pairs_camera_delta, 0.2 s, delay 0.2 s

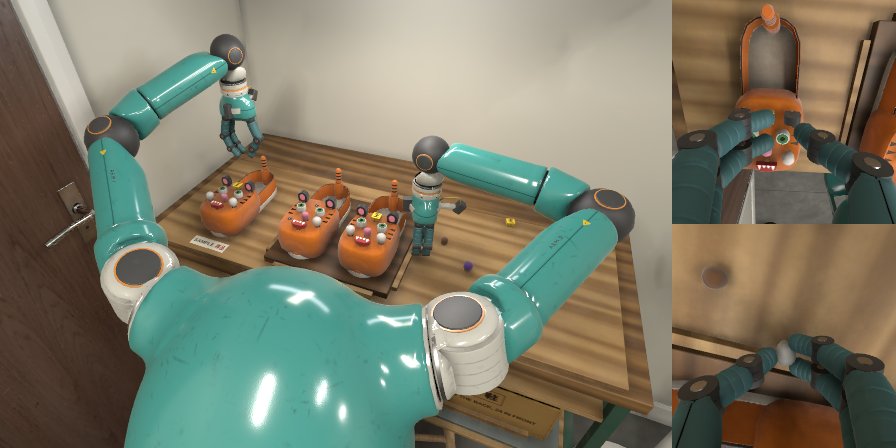R 190 50 941, 3 78 62, -10 62 -78, 8, tips 0 -14 145, 12 12 146, -12 11 146. L -226 -182 1028, 2 78 62, 91 24 -33, 16, tips 0 17 146, 12 -16 147, -12 -16 146. Base. Camera 678, -3 -78 -62

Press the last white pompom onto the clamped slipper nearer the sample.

R: position x=-26 y=-72 z=-52 rotation rx=+0.0 ry=-1.8 rz=-1.4 grip=-8 thumb thumb_x=+0 thumb_y=+8 thumb_z=-4 index index_x=+0 index_y=-7 index_z=-3 middle middle_x=+0 middle_y=-6 middle_z=-3 | L: position x=+0 y=+0 z=+0 grip=+1 thumb thumb_x=+0 thumb_y=+0 thumb_z=+0 index index_x=+0 index_y=+0 index_z=+0 middle middle_x=+0 middle_y=+0 middle_z=+0 | base forward=+0 left=+0 turn_left=+0.0
